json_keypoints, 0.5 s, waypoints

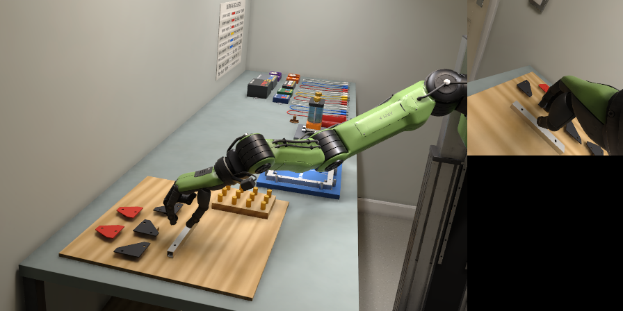R 519 -701 65, 5 -23 -97, 23 -94 23, 19, tips 15 30 124, 24 65 125, 6 64 125, -10 41 65. Base. Camera 1405 -364 592, -90 -24 -36, -28 96 7
{"arm": {"points": [513.4, -673.3, 181.8, 514.3, -682.1, 60.5, 523.4, -719.4, 69.7], "thumb": [15.2, 29.8, 124.3], "index": [23.5, 64.6, 125.3], "middle": [5.9, 63.9, 125.4], "ring": [-9.9, 40.5, 65.5]}, "base": [0.0, 0.0, 0.000]}

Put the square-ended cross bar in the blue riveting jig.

{"arm": {"points": [506.4, -702.3, 172.3, 507.1, -683.6, 52.1, 508.7, -723.0, 52.5], "thumb": [15.2, 29.4, 124.4], "ring": [-9.9, 40.7, 64.8]}, "base": [-0.1, 0.0, 0.000]}
